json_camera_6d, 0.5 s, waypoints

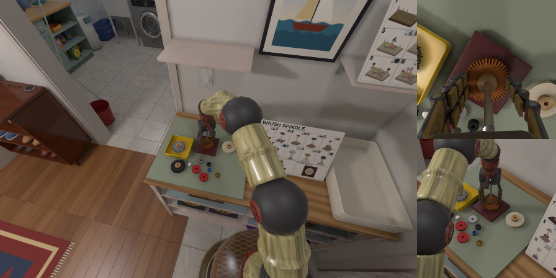R -9 10 1076, 0 60 80, 93 -29 22, 66. Camera 1769, 0 -60 -80
{"arm": {"position": [-0.009, 0.010, 1.076], "rotation": [-0.360, -0.743, 0.565, 0.933, -0.289, 0.216], "gripper": 0.066}}

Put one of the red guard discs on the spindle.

{"arm": {"position": [-0.008, -0.068, 0.961], "rotation": [-0.360, -0.743, 0.565, 0.933, -0.288, 0.215], "gripper": 0.067}}
